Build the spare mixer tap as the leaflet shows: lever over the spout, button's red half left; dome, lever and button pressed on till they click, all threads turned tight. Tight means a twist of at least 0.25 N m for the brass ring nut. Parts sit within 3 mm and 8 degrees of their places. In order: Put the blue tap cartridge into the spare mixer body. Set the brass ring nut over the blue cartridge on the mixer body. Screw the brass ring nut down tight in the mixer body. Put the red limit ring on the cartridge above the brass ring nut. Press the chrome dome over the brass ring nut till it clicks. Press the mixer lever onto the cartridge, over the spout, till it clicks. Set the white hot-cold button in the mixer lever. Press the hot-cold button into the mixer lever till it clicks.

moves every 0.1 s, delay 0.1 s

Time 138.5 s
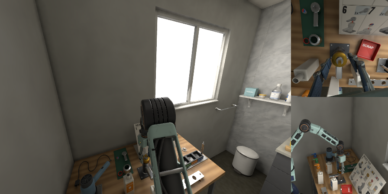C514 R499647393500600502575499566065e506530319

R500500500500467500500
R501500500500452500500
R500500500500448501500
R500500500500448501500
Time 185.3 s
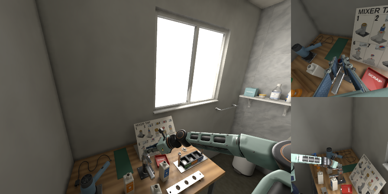C514 R503631390434564539550499586017e589552293

R499504501500501499500
R498506502
R497507501
R498506501
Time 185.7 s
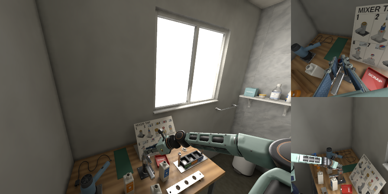C514 R502633391435564540551499586017e589551294

R498505500
hold
hold
hold
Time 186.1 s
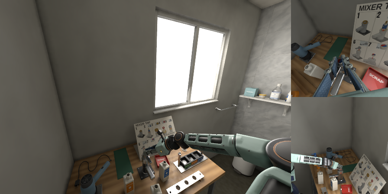C514 R501634391435564540551499586017e589552295

R500502500
R500505501
R500507500
R500510500
R500512500
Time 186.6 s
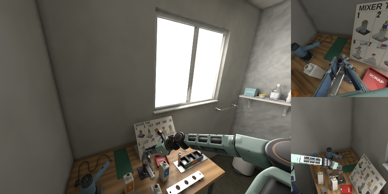C514 R501635391434564540551499586017e589553296

R501513500
R501513500498500499500
R502512500
R502508500
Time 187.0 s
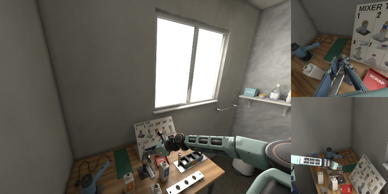C514 R501635392434562541551498586017e590555297

R502504500
R502500499
R502496499
R501496500
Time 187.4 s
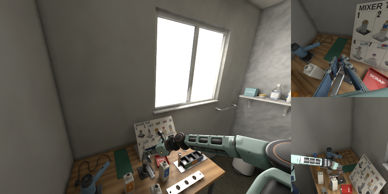C514 R501635391434563540551499586017e589553295

hold
R500499500
hold
hold
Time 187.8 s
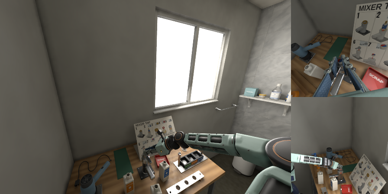C514 R502634391435564540551499586017e588552295

R500497500
R500494500e501500498
R500495500
hold
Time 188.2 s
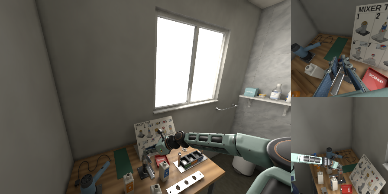C514 R502633391435564540551499586017e588551294

hold
R500500500501500502500
R501500500503500505500
R503502499505500509500
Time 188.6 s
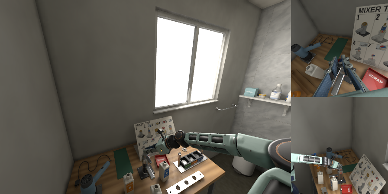C514 R502632391434564540551499586017e589552294

R505503499507499512500
R505502499508499514500
R504502499508500513500
R501504499506500509500
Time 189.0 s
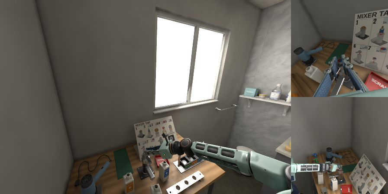C514 R503633390424548544550499586017e601571289

R497505500
R495506502
R496505502
hold
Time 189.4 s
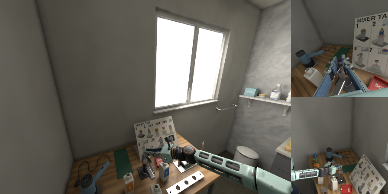C514 R502635391421539547550499586017e605583288

hold
hold
R500503500
R500506500
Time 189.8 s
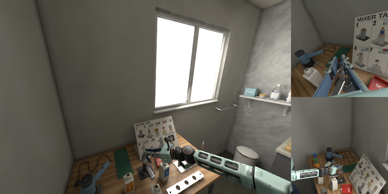C514 R502636391421540547550499586017e605583288

R500509500
R501510501
R501513501
R501515502
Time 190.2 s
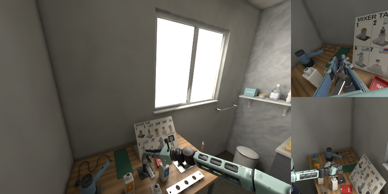C514 R502637391420538547550498586017e605586289

hold
hold
R501511502
R501507502
